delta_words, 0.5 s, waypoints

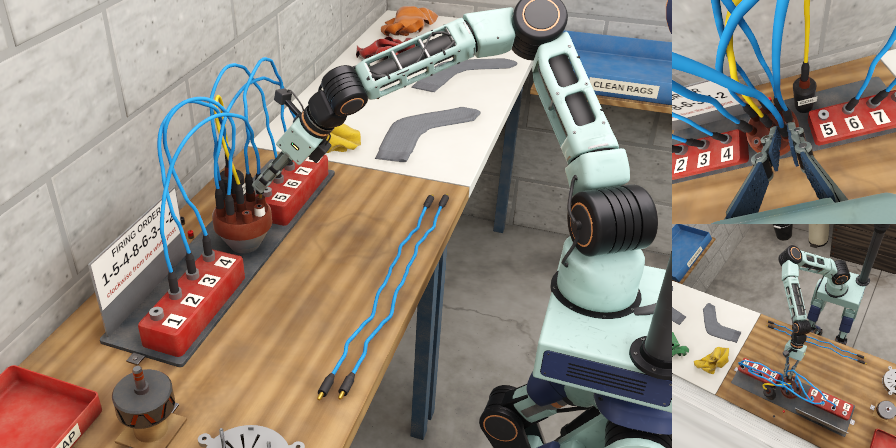R -157 765 1282, -57 78 25, 37 -2 93, 14. Base. Camera 924, -1 56 83, 100 2 0

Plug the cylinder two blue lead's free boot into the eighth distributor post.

R right 2 down 30 near 1 tipnear 1 tipright 2 close 14
